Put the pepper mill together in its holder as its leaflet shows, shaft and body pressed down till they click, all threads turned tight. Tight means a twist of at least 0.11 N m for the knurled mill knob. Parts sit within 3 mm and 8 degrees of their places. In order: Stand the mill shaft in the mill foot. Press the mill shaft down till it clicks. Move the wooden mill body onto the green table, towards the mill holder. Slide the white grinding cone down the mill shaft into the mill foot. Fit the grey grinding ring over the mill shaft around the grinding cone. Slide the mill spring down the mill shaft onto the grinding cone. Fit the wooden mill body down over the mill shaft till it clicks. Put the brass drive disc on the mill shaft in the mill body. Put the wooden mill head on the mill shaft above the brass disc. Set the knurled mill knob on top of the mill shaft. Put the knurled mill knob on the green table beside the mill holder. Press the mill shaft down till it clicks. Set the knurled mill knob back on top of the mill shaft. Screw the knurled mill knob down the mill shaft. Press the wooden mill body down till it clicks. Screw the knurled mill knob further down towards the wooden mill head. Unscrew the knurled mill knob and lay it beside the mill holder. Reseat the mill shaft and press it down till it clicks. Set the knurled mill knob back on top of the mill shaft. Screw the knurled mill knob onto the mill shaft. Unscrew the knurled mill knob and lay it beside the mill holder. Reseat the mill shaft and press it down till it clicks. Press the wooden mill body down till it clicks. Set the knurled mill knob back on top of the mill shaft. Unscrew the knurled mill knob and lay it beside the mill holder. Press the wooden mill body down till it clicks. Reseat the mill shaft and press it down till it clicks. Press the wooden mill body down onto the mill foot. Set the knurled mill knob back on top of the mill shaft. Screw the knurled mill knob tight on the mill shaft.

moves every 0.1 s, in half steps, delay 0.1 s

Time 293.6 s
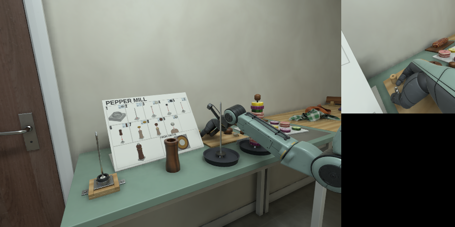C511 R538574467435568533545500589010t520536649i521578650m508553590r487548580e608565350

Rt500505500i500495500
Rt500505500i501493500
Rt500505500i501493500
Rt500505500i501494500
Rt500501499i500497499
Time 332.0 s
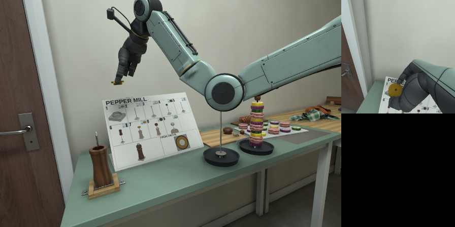C511 R449498405461591487467499594027t521524649i520584650m508554576r486551567e537514362

R477564396498474501500
R479568405500478500500
R482566418497480500500
R484560432497484500500
R488556452500490500500
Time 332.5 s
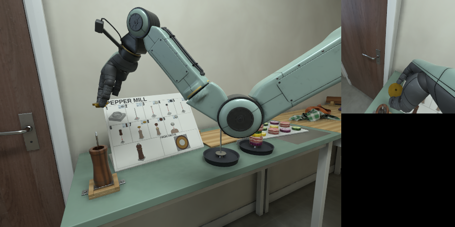C511 R443514380464591478448500585027t520524649i520584650m508554576r486551567e541525352

R495550470500494500500
R498538486498496501500
R499526496
R502514499
hold
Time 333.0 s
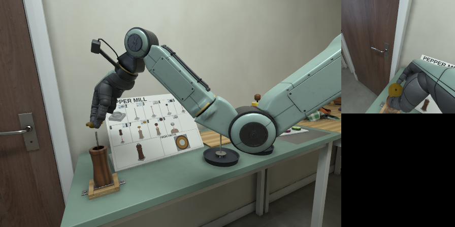C511 R441527372465591476443500582027t520524649i520584650m508554576r486551567e546532347

R500498500
hold
hold
R500506503
R498512504
R497514503
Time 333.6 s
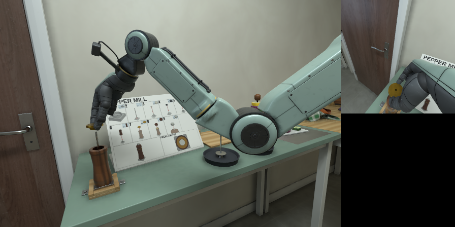C511 R441528372465591476443500582027t520524649i520584650m508554576r486551567e546533347

R498512501
R501510502
R503508500
hold
R500500500
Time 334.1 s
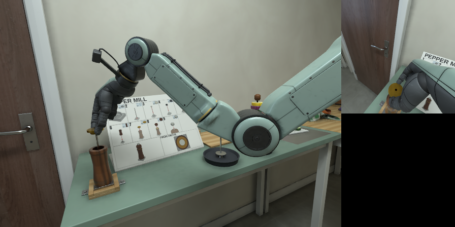C511 R441531372465591476443500582027t520524649i520584650m508554576r486551567e547534347

hold
hold
R500514500
R500532500
R502540499
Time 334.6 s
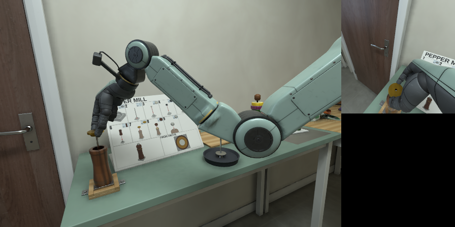C511 R441534372465591476443500582027t520524649i520584650m508554576r486551567e549536347

R500536500
R500530500
R501522502
R503516500
R500512500
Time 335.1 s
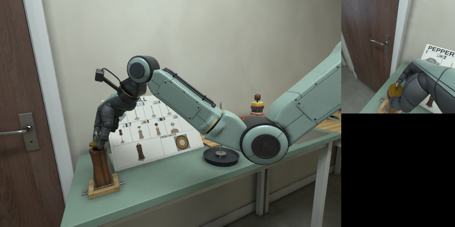C511 R441542373465591476443500582027t520524649i520584650m508554576r486551567e552539346

hold
hold
hold
hold
Rt500508499i501491498
Rt500503500i500497500
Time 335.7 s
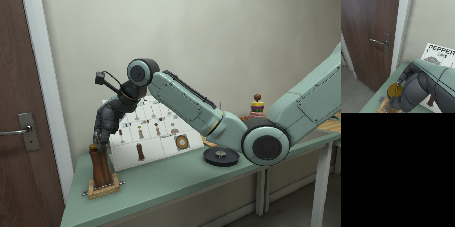C511 R441543372465591476443500582027t520524649i520584650m508554576r486551567e552539346

Rt500499500i500501500
hold
Rt500499500i500501500
Rt500499500i500502500m500500501r500499501
Rt500496500i500506500m500499506r500498506
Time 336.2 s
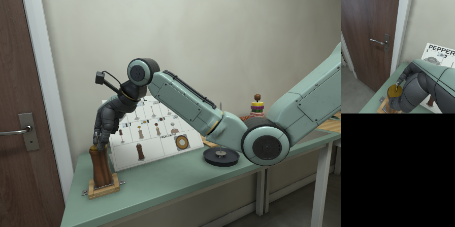C511 R441543372465591476443500582029t520522649i519586650m508554576r486551567e552539346

R500502500t500493500i500509500m500500507r500499507
Rt500492500i500509500m500500507r500500508
Rt500496500m500500507r500499507
Rm500499506
Rt500501500r500499503
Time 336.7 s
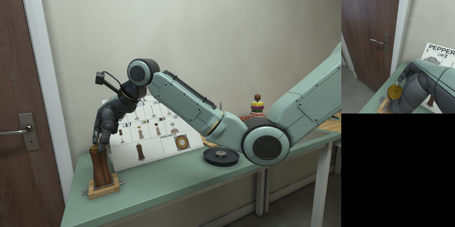C511 R441543372465591476443500582041t520514649i519596651m508554585r487550576e552539346

Rm500499502
hold
hold
R505480503t500497500i500504500
R515458508t500496500
R530442519
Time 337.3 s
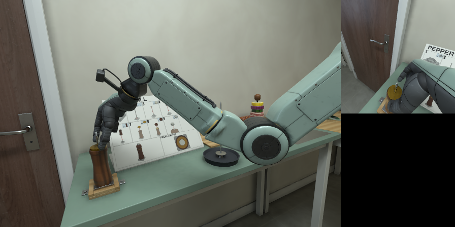C511 R442538373465591476443500582044t520513649i519599651m508552589r487549579e551538347

R544438530498502501500
R564448540497508505500
R581464549494512508500
R591478551492516509500
R595484553493518511500
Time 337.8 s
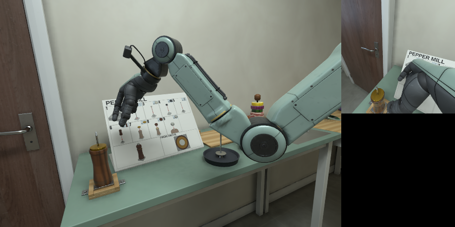C511 R458526383458588476449499586046t520512649i519600650m508552589r487549579e555540352

R595490553493516511500
R594492554493514511500
R594494554493514511500
R594496554495512510500
R594496554495512507500
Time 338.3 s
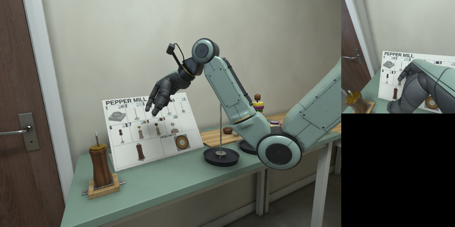C511 R486523400444580479464499593046t520512649i519600650m508552589r487549579e574551359

R592498555495512507500
R593498557497510505500
R593498557498508507500
R592500555498508507500
R592500555497508505500
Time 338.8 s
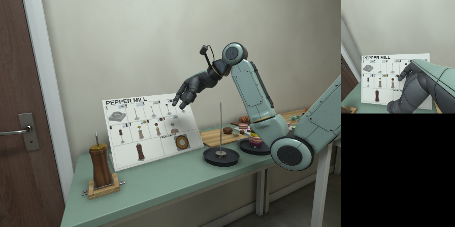C511 R512522416436575483473499596046t520512649i519600650m508552589r487549579e589556365

R591500557498508504500
R589500558498510504500
R589500558498512504500
R586500558498512504500
R585502559500512503500
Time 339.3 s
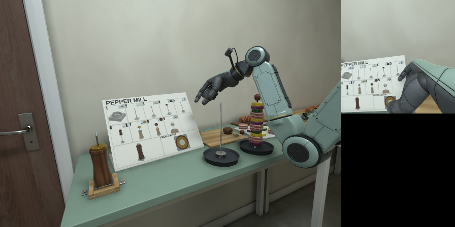C511 R534522431432572487481500598046t520512649i519600650m508552589r487549579e600558369

R586502561500514503500
R586502563498514501500
R583504566500516500500
R580506566502518499500
R577512566500520497500
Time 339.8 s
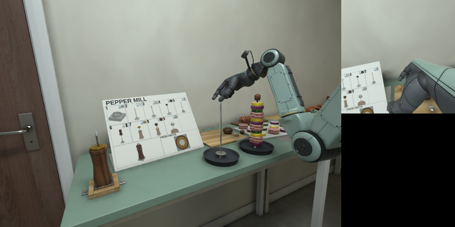C511 R560523451429571497497500600046t520512649i519600650m508552589r487549579e613557375

R574524565500520497500
R570538564502520499500
R562556557500518500500
R554572551500518500500
R545584543502516499500
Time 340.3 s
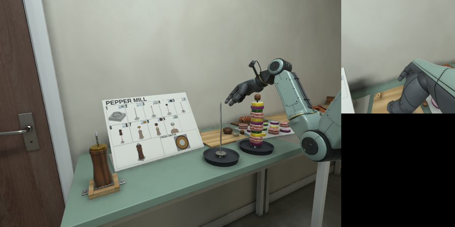C511 R578533467430571508512501599046t520512649i519600650m508552589r487549579e619558374

R537590537502514499500
R528590529502512499500
R522586523501510502500
R514576517501508502500
R509560511502506499500
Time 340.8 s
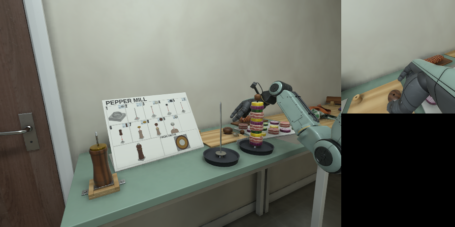C511 R587558477431570516523501597046t520512649i519600650m508552589r487549579e622563362

R505544506
R504530505500504500500
R501514502
R500504500
hold
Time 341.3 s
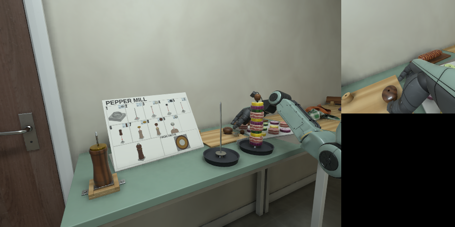C511 R588565478431571518525500597046t520512649i519600650m508552589r487549579e622563359

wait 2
R483500504
R468502509
R464510510
R470518508
R484524503
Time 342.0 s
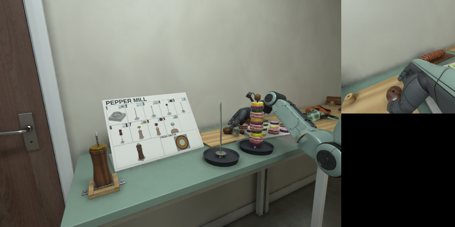C511 R583566479431571517525500597046t520512649i519600650m508552589r487549579e620563360

R497524500
R500522500
R500518500
hold
R500502500
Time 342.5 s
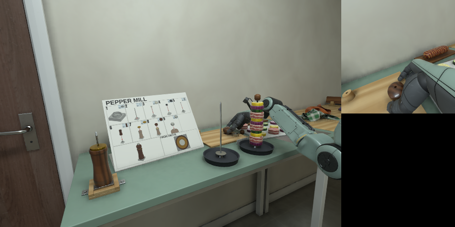C511 R581573480431571517525500597046t520512649i519600650m508552589r487549579e620564359

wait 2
Rt500502500
Rt500505500i500497500
hold
Rt500505500
Rt500504500i500496500
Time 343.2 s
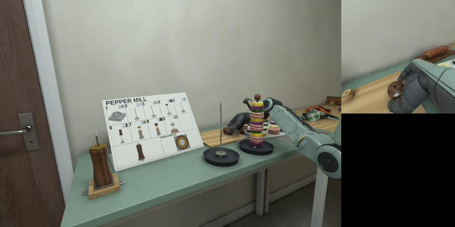C511 R581573480431571518525500597039t520517649i519598651m508552589r487549579e620564358

Rt500504500i500496500
Rt500504500i500495500
Rt500504500i500494500
Rt500504500i500494500
Rt500499499i500498499
Rt500505499i501493499m500500499r500500499
Rt501512498i502488498m500500496r500500496
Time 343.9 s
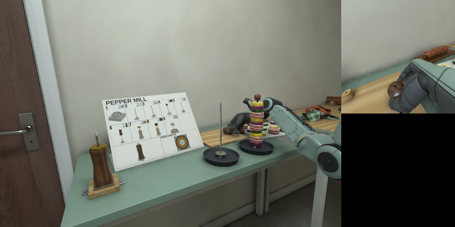C511 R581573480431571518525500597033t520520649i519591650m508552589r487549579e620564358

R500496500t501517498i502485498
R499480498m500500496r500500496
R499462498t501516497i501484497m500500496r500500497
R502448496500498500500m500500496r500500497
R503438492500494500500m500500496r500501497
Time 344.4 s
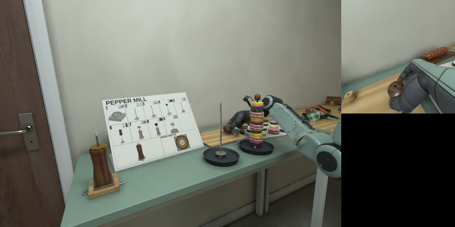C511 R580567480431571518525500597030t520522649i519590650m508552583r487549574e620563361

R506424482500490500500m500500496r500501497
R506410476499488498500
R505402472499486498500m500500497r500501497
R498400467500486500500
R481408459500488500500m500501498r500501498
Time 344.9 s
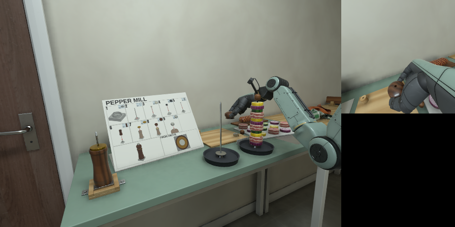C511 R582544473430571511516500599030t520522648i519590650m508553578r487550569e621559370

R458420451499492498500
R438438445m500501499r500501499
R422454443
R414468442499502498500
R412478444499504498500
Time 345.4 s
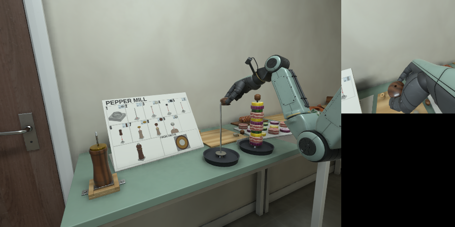C511 R569527460431572508512500599031t520522648i519590650m508554576r487551568e615557374

R409486443500506500500
R408492445500506500500
R408492445
R409490446
R409488446
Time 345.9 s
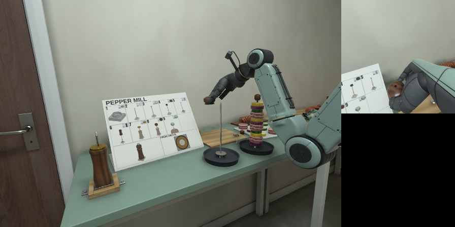C511 R541522443432572512517500599031t520522648i519590650m508554576r487552568e598558367

R411488445500494500500
R411486442500490500500
R414484442498488501500
R414482442498486501500
R414478442500482500500
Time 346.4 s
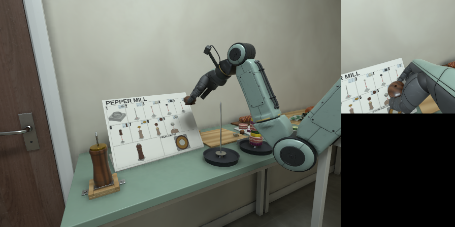C511 R516519427431572507510500599031t520522648i519590650m508554576r487552568e584555363

R415478444500480500500
R417478442498478501500
R418476441498474501500
R418474441500472503500
R417476442500472503500
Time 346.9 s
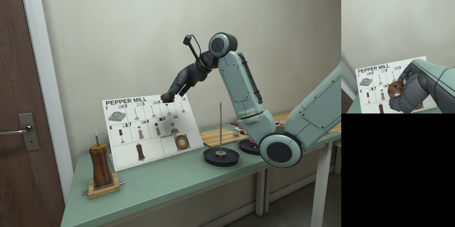C511 R495513412431572494492500600031t520522648i519590650m508554576r487552568e574550362

R417478442500474503500
R417482442500474503500
R417486440500474503500
R415492438500476503500
R415500438500480503500
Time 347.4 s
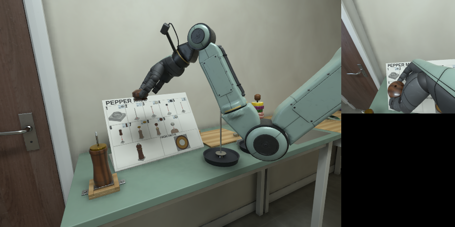C511 R471508394434571477467500594031t520522648i519590650m508554576r487552568e562543359

R417514440498484501500
R421528444500490503500
R430538449500494503500
R440546454
R456548467
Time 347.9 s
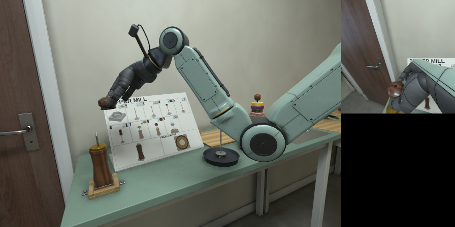C511 R447514376437571467454501589031t520522648i519590650m508554576r487552568e555540350

R472548479
R488538492
R497528500
R501516502
hold
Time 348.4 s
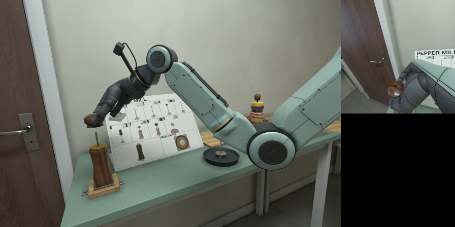C511 R442525372437571468455500589031t520522648i519590650m508554576r487552568e557543347

hold
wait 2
R498506501
R498514501
R498516501
R498512501
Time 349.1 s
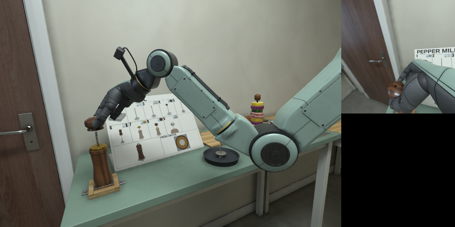C511 R442527372437571468455500589031t520522648i519590650m508554576r487552568e558544347

R500510500
R503510500
hold
R500500500
hold
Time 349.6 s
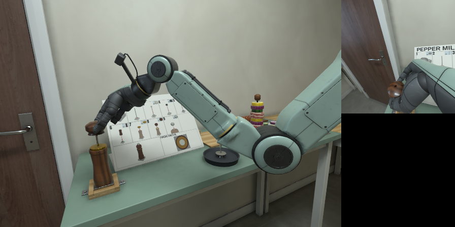C511 R442529372437571468455500589031t520522648i519590650m508554576r487552568e559545346

hold
R500518500t500515497i503484497
R500538500
R500540500
R500532500
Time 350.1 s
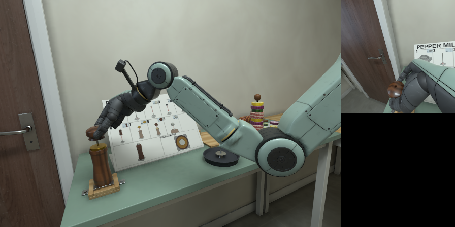C511 R441534372437571468455500589031t519522648i520589650m508554576r487552568e561547346

R501524502
R501516502
R500508500
hold
hold
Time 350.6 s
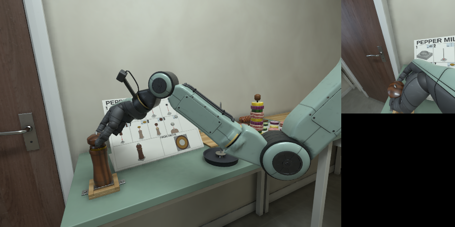C511 R441539372437571468455500589031t519522648i520589650m508554576r487552568e564549345

Rt501512498i501489498
Rt500504500i500496500
Rt500499500i500501500
hold
Rt500499500i500501500
hold
Rt500497500i500503500
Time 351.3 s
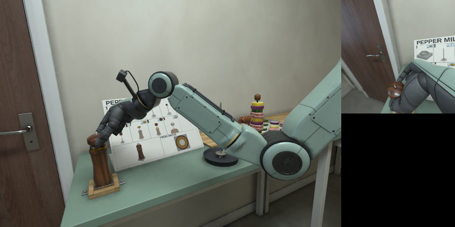C511 R441539372437571468455500589034t518519648i520591650m508554576r487552568e564549345

Rt500493500i500506500m500499504r500499503
Rt501493500i500508500m500499508r500497507
Rt501496500m500498509r500497508
Rm500500507r500498508
Rm500500505r500500505
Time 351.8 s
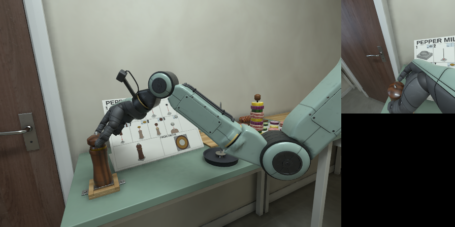C511 R441539372437571468455500589044t519513648i520599650m508552585r487548576e564549345

R503498500m500501504r500500503
R505484503r500500502
R510470505
R518458508
R523454512
